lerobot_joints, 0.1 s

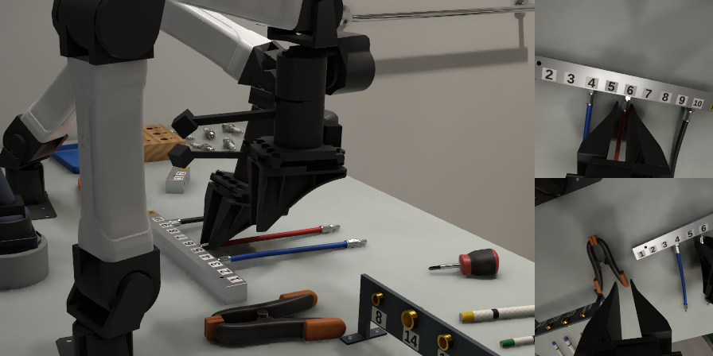R joints 19 -1 106 76 90 23, 267 -210 920, -2 0 -100, 8 100 0, 21. L joints 48 43 71 76 78 55, 266 -30 827, -27 -1 -96, -14 99 3, 19. Camera -97 -1124 1278, 36 88 -30, 93 -37 2
{"right_j1.pos": 18.8, "right_j2.pos": -0.7, "right_j3.pos": 105.8, "right_j4.pos": 75.8, "right_j5.pos": 89.6, "right_j6.pos": 23.3, "right_grip.pos": 28, "left_j1.pos": 47.6, "left_j2.pos": 42.8, "left_j3.pos": 71.4, "left_j4.pos": 75.7, "left_j5.pos": 78.2, "left_j6.pos": 54.9, "left_grip.pos": 26}

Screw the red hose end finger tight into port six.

{"right_j1.pos": 18.8, "right_j2.pos": -0.7, "right_j3.pos": 105.8, "right_j4.pos": 75.8, "right_j5.pos": 89.6, "right_j6.pos": 23.3, "right_grip.pos": 28, "left_j1.pos": 48.4, "left_j2.pos": 46.3, "left_j3.pos": 65.9, "left_j4.pos": 81.4, "left_j5.pos": 80.3, "left_j6.pos": 56.0, "left_grip.pos": 0}
